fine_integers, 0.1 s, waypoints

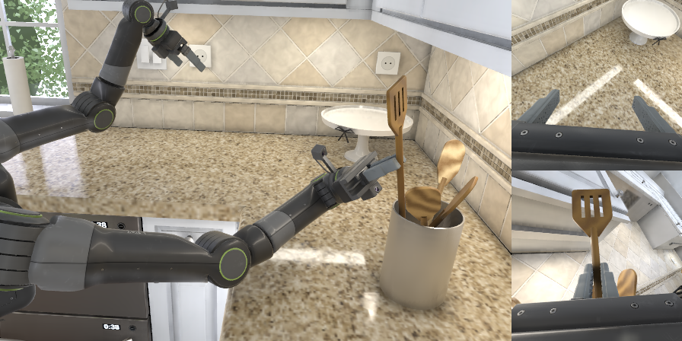R 685 -482 273, -11 -78 62, -96 -8 -27, 11. L 728 238 339, 71 -3 -70, -1 -100 2, 110. Camera 7 -846 564, 62 67 -40, 74 -67 3
68482,-48182,27328,5299,-8806,16457,1119,72756,23809,33928,28749,-19,11980,11000

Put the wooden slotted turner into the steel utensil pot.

69931,-48814,22328,5168,-8740,16459,40,72758,23846,33917,28744,-14,11978,11000
